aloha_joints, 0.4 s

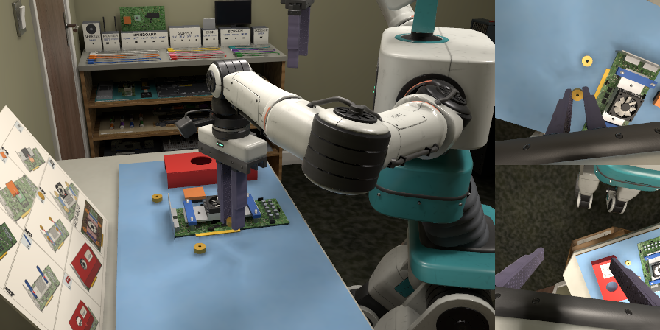R joints 145 38 -106 106 -44 98 -115, 339 -155 1126, 0 0 -100, 0 100 0, 128. L joints 115 69 -107 122 -79 92 108, 370 303 925, 0 0 -100, 84 -54 0, 20. Torso joints 298. Base. Camera 137 1061 1393, 24 -88 -41, -97 -26 0
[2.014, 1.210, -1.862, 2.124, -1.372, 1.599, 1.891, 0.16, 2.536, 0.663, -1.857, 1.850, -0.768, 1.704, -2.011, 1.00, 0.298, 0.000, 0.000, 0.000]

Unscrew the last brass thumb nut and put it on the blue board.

[1.927, 1.224, -1.899, 2.136, -1.463, 1.516, 1.869, 0.10, 2.536, 0.663, -1.857, 1.850, -0.768, 1.705, -2.011, 1.00, 0.298, 0.000, 0.000, 0.000]
